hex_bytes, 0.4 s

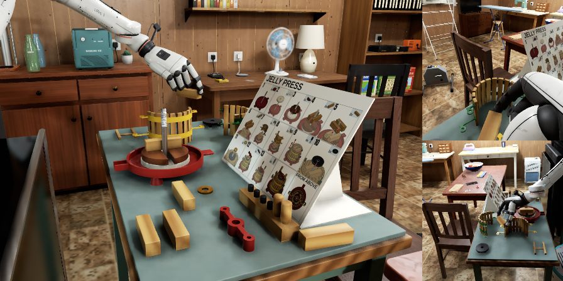R -85 224 1302, 35 84 41, 77 -1 -64, 68, tips 21 4 177, 21 124 178, 9 64 89, -14 60 80, -31 60 72. Base. Camera 414, 0 31 95, 100 0 0

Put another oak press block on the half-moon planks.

66FA4545297D8055AC9B8800800800800800800800800800800800800800800800800800800
